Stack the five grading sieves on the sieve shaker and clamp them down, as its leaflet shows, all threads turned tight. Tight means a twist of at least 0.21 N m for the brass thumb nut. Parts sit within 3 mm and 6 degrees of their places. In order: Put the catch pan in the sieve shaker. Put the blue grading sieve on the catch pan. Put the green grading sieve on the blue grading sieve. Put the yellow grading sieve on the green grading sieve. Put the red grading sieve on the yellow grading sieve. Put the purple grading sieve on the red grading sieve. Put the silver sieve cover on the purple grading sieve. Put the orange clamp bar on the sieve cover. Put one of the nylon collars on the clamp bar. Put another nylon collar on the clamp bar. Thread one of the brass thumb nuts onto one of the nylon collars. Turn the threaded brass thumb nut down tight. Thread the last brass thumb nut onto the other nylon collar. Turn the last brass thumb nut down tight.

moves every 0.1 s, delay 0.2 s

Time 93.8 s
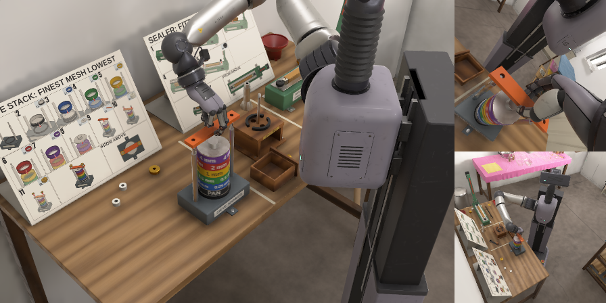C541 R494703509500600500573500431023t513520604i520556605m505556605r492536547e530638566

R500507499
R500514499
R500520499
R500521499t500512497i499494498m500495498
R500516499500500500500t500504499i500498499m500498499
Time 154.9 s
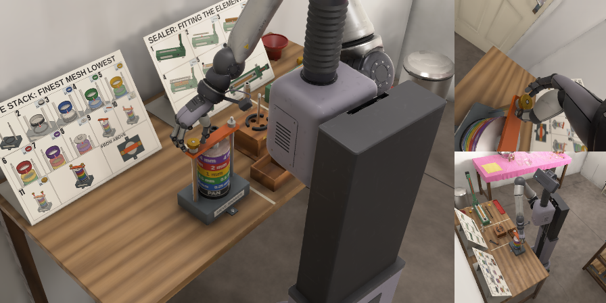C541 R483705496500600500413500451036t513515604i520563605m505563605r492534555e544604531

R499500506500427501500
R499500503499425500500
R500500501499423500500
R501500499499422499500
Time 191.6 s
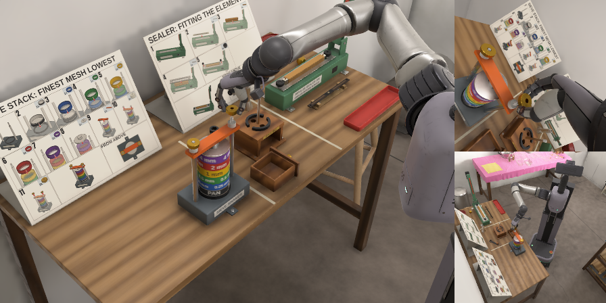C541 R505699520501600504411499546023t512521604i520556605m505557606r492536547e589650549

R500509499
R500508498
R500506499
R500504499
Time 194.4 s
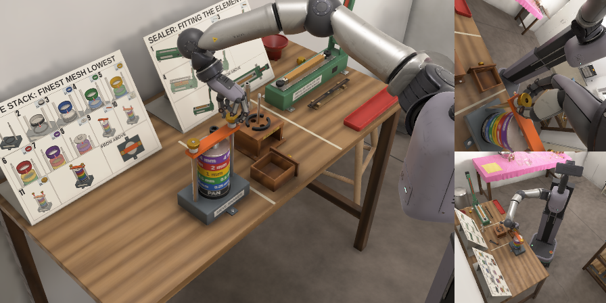C541 R505704521498600495586499450023t513520604i520556605m506556605r492536547e554641527

R501500498499577501500t501512497m500494498e560493535
R500500498499577501500t501511498i499496499m500495499
R500500498498577501500t502512497i499495498m500494498
R499500497498576501500t502514497m499493498
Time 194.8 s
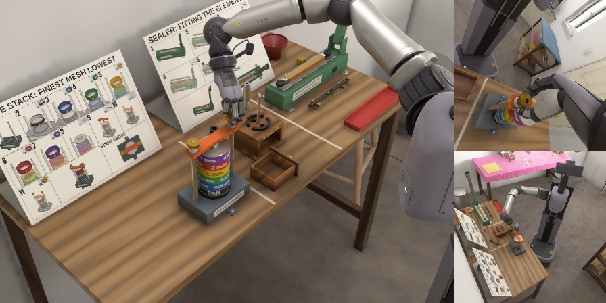C541 R505704521494600499523500403023t512521604i520556605m506556605r492536547e569639538

R499500496498575501500t502513497i499493499e543471501
R499500496499573501500
R499500497499571501500t502511497i499495499m500494498
R500500499499565502500t501506499i500499499m500498499
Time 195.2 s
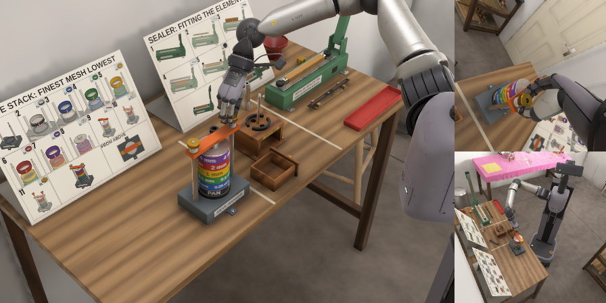C541 R505704521495600504454501411023t512521604i520557605m505557605r492536547e587635544

R500499500499557502500t501501500i500502500m500502500
R500499501500541502500t502500500i500504500m500503500
R500499501t502498500i500505500m500504500
R500499501501511501500t501497500i500505500m500504500
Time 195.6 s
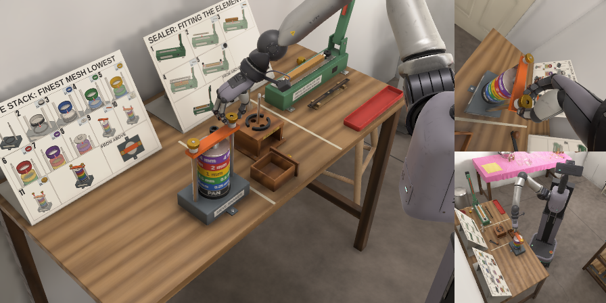C541 R505704520498600505404499472025t510519604i520555605m505557605r492536547e584613529

Rt501497500i500504500m500505500r500499503
Ri500503500r500499504
Rr500500505
R500499498501499500500r500499505
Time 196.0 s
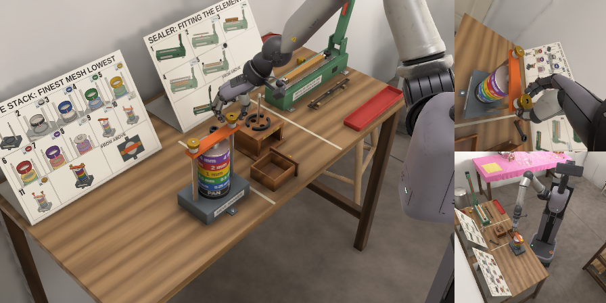C541 R505704521498600506400498493033t512516604i520561605m505562605r492535547e579606518

R500500498500489499500r500499504
R500500499500476499500r500499503
R501500499499459499500i500501500e535555569
R501500500499444499500
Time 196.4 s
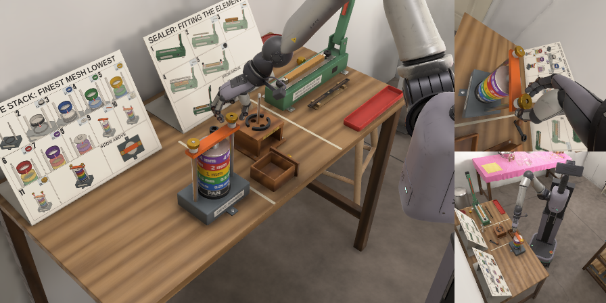C541 R505704520498600506400498491036t513515604i520563605m505564605r492534554e579606519

R501499500500435500500
R501498502500430500500
R501498503500428500500
R501498503499427500500e460538502
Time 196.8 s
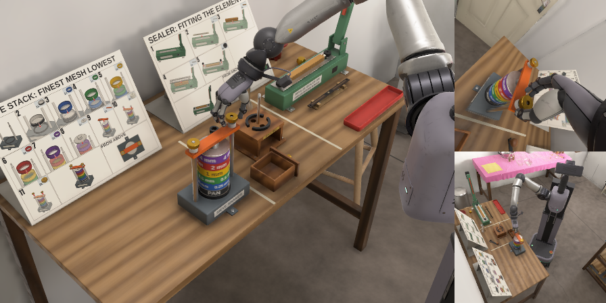C541 R504704519497600504417500444036t513515604i520564605m505564605r492534555e588625540

R501498501498427500500e450524490
R501499499498427499500
R501499498498427499500
R501499497499426499500
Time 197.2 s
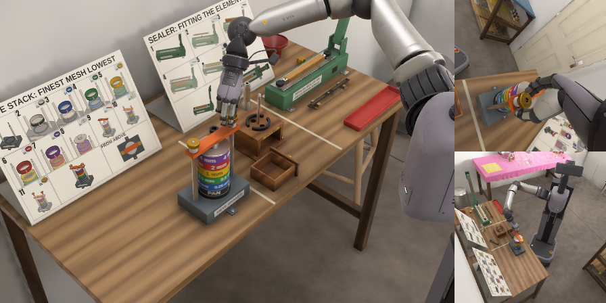C541 R504704521496600502479501402037t513515604i520564605m505564605r492534555e579640543

R500499496499426499500
R500499497500426499500
R500499497501427499500
R501498498502427499500
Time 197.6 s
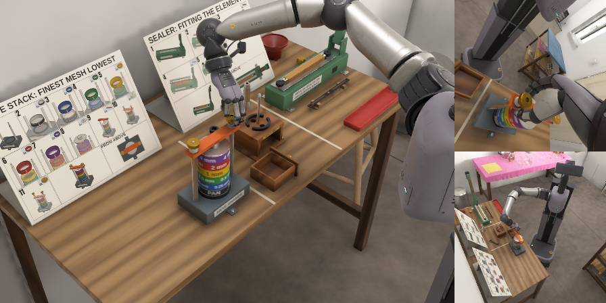C541 R505704521496600498554500416037t513515604i520564605m505564605r492534555e562642535

R501498498502427499500
R501498498502427499500e489482479
R500498499502427499500e496476483
R500497499502427499500
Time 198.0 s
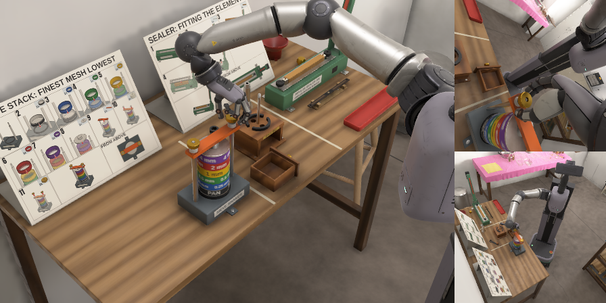C541 R505704520499600497597500477037t513515604i520564605m505564605r492534555e552642525

R501498499501427500500
R501498499501427500500
R501498499501427500500
R501498499501427500500
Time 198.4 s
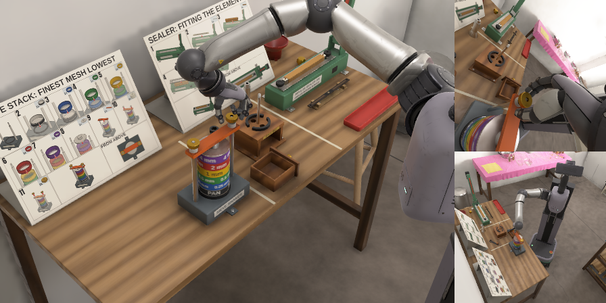C541 R504704520501600498585500552037t513515604i520564605m505564605r492534555e552635522

R501498498501427500500
R501499497500427500500
R501499497500427501500
R501499497500427501500
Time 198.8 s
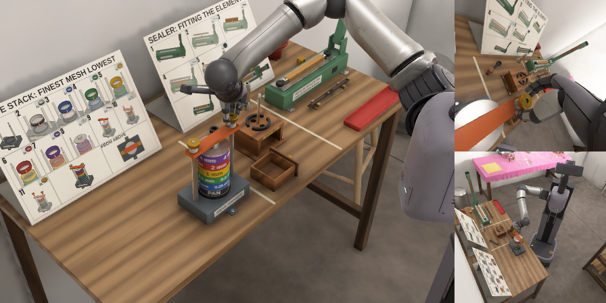C541 R505704521502600500525500597037t513515604i520564605m505564605r492534555e560629527

R501499497500427501500e558521541
R501499497500427501500t500503500i500499501m500498500
R501499497500433501500t500505500i500496501m500495500
R501499498500443501500t500505500e547540527
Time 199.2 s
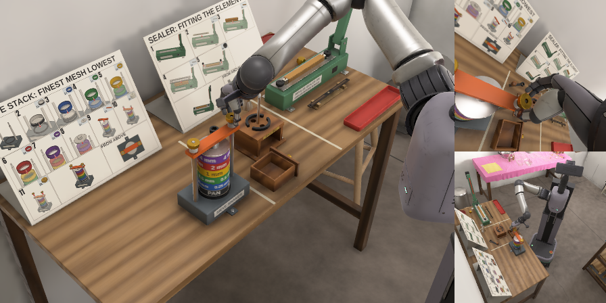C541 R505704521501600500458500591037t513515604i520564605m505564605r492534555e575630537

R500499498500460501500t500505500i500494500m500495500
R500499498501477501500t500504500i500495500m500496500
Rt500501500i500498500m500499500
Rt500506499i500497499m500498499r500500499
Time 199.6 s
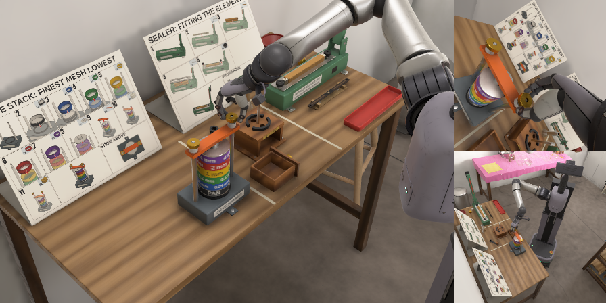C541 R505704521500600500408500539027t513520605i520559606m505559605r492534555e591641547

R500499499500499500500t501512497i499494498m500495498r500500497
Rt501514496i499493498m500494498
Ri499493498m500493498
R500499499500501500500t499509498i500494499m500494499r500500498
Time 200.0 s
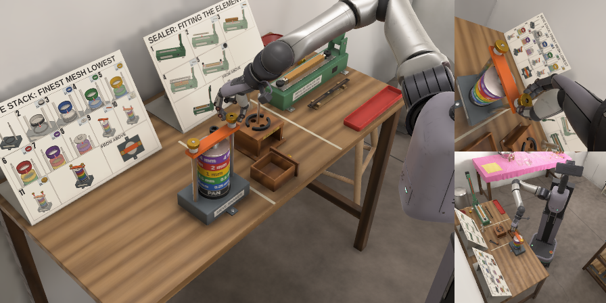C541 R505704520500600500405500531024t513521604i520558605m505558605r492534554e593643548

R500499499500510500500r500500498
R500499499500524500500m500495498r500500498
R500499499500541500500i499495499r500500498
R500499499500556500500
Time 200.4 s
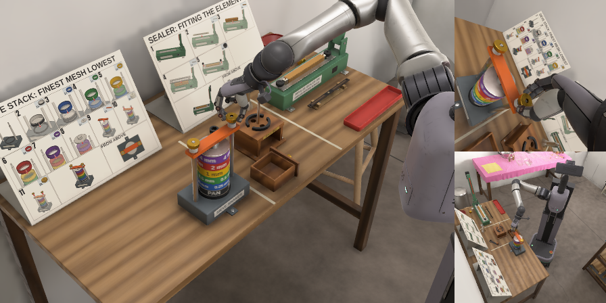C541 R505704520500600500406500535024t513521604i520557606m505557606r492534551e592642548

R500499499500565500500t501509498r500501498
R501499499501570500500
R501499499501572501500t501511497
R501499499501573501500t501513497i499494498m500494498r500501499
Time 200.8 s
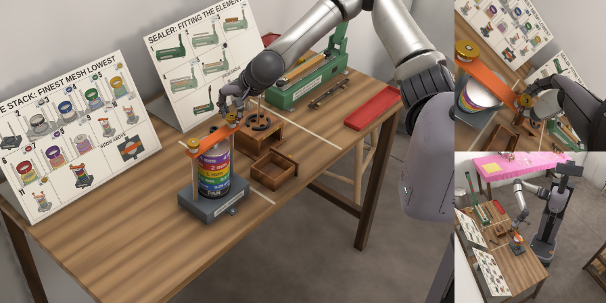C541 R505704521501600499440501580024t512521604i520557606m505558605r492534549e581633541

R501499498501573501500t501515496i499493498m500493498
R501499498501573500500
R502499498500573500500i499494499r499501499
R502499497500573500500t502515496
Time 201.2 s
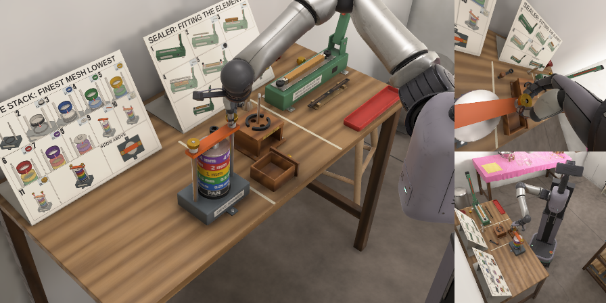C541 R504704521500600500513500599023t513521604i520556605m505557605r492535548e565628530

R502499497500573500500
R501499497500573500500t502514497
R501499497500572500500t502513497i499494498m500494498
R501499497500572500500t501512497
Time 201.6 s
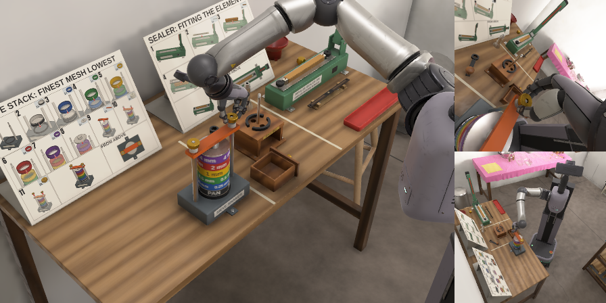C541 R505704521500600500579500561023t513521604i520556606m505557605r491536547e554632523

R501499498500572500500t501511497i499495498m500495498
R501499498500573500500
R501499498500573500500i499495499
R500499498499573500500t500510498
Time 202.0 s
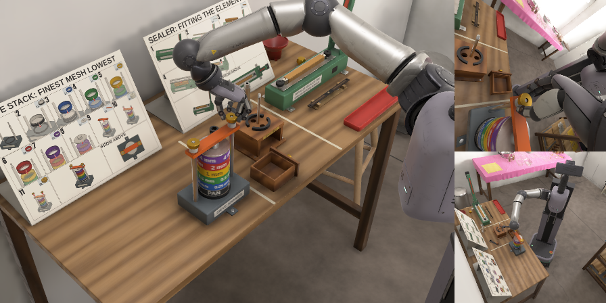C541 R505704521500600500599501489023t514521604i520557605m506557605r491536547e551638522

R500499498499573500500m499495499e534508535
R500499498499573500500
R500499498499573500500
R500499498499574500500
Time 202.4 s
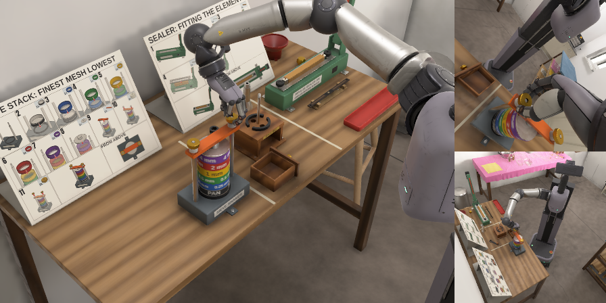C541 R505704521499600501563501423024t514521604i520557605m505557605r491536547e557641529

R500499498499574500500t500511498
R500499498499574500500t500510498e560497526
R500500498499573501500t501511497
R499500498499573501500
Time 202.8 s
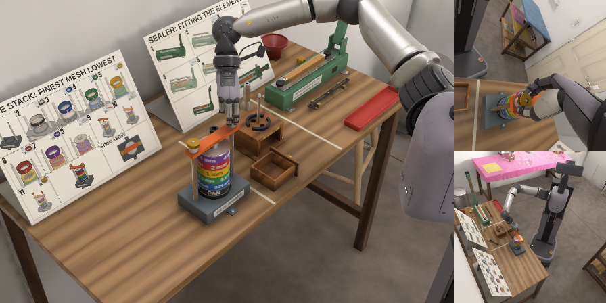C541 R505704521500600502491502400023t513521605i520557605m505557605r491536547e573641541

R499500497499571501500
R499500497498569502500t501511497i499494498m500493497e518445480
R499499497498563502500t500506499i499497499m500497499
R500499498498556502500t500501500i500501500m500501500
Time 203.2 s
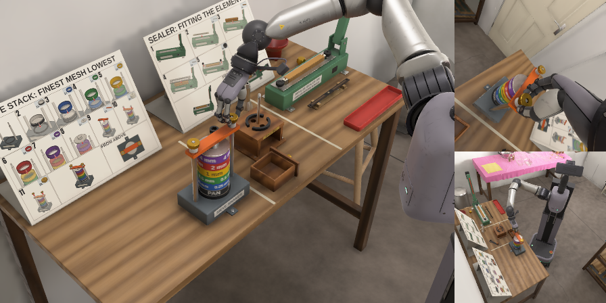C541 R505704521501600502424503435023t513521604i520557605m505557605r491536547e589638545

R500498500499543501500t501500500i500503501m500503501
R500498501500527501500t501498500i501505501m500504501
Rt501497500i500505500m500504500
R500499503t501496500i500506500m500504500r500499502
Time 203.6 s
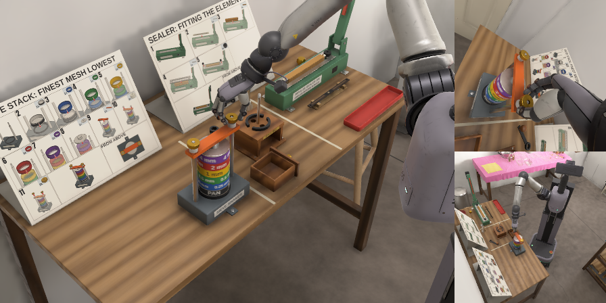C541 R505704520501600500401501486027t512519604i520557605m505560605r491536547e585614530

Rt500497500i500504500r501498505
Ri500502500r501498505
Rr500499505
R500499498500492500500r500499504
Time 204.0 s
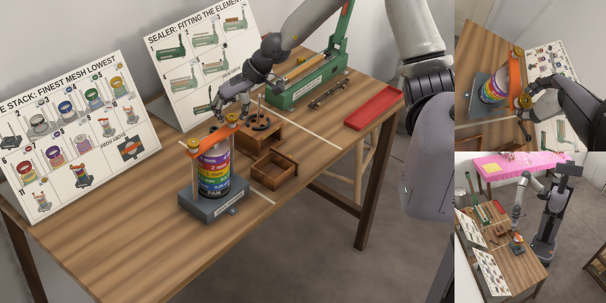C541 R505704521500600500400500493035t513516604i520563606m505563606r491535549e582609523

R500500499500479500500r500500503
R500500499500462500500e529557560
R500500499500447500500r500500501
R500499500500436500500
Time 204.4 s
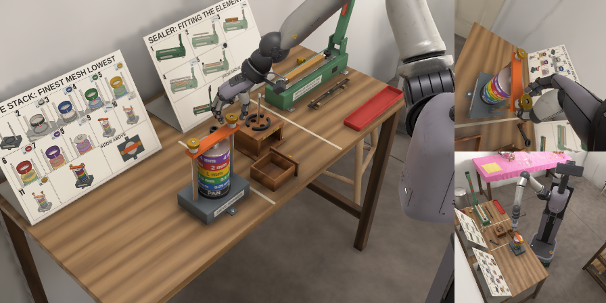C541 R505704520500600500402500482036t513515604i520564605m505564606r492534555e583611527

R501499501500430500500
R501498503500428501500
R502498502499427501500
R501498499498427501500e448517486
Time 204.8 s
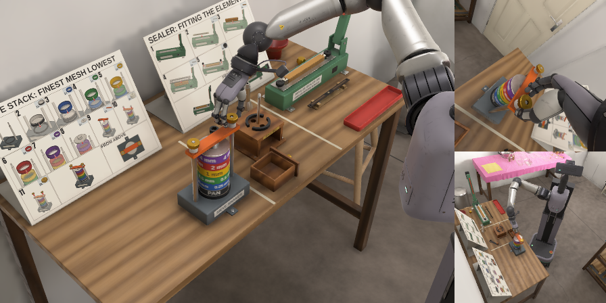C541 R504705520502600501433502426036t513515604i520564605m505564606r492534555e588634544

R501498497498426500500
R500499497498426500500
R500499497499426499500
R500499497499427499500
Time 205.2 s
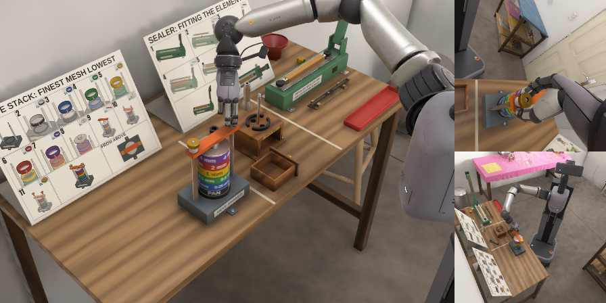C541 R505704521500600502504502400036t513515604i520564605m505564606r492534555e574641542

R501499497500427499500
R501499497500427499500
R501499498500427499500
R501498498500427499500
